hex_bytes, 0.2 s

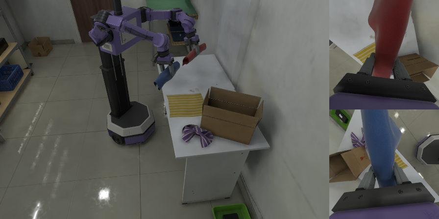R 14 744 1133, 19 98 -10, -86 21 46, 50. L 207 763 1426, 25 95 -17, 79 -31 -54, 50. Base. Camera 1102, -1 68 73, 100 1 0

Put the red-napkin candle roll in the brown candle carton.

80080080080080080093F80080080080080080093D8008007B6
